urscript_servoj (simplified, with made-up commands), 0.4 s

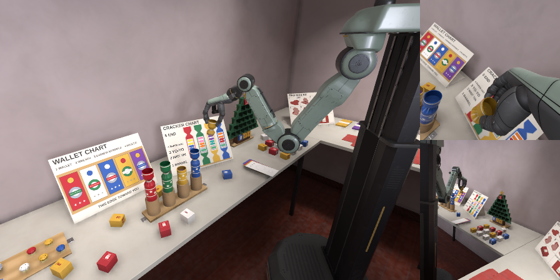R joints 11 24 124 -6 -101 12, 647 -108 339, 19 2 -98, 89 -42 16, 36, tips 19 27 148, 31 82 150, 8 83 150, -13 52 68. Torso joints 699. Base. Camera 521 952 727, 12 -90 -42, -99 -12 -2
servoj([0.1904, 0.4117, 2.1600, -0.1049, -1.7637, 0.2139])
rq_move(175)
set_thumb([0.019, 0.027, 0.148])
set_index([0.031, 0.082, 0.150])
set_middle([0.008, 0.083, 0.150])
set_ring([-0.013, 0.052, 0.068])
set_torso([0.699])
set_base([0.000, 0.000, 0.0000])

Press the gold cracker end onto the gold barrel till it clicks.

servoj([0.0718, 0.5360, 1.9607, -0.0474, -1.7329, 0.2311])
rq_move(208)
set_thumb([0.021, 0.055, 0.141])
set_index([0.030, 0.068, 0.146])
set_middle([0.007, 0.069, 0.145])
set_base([0.000, 0.000, -0.0004])
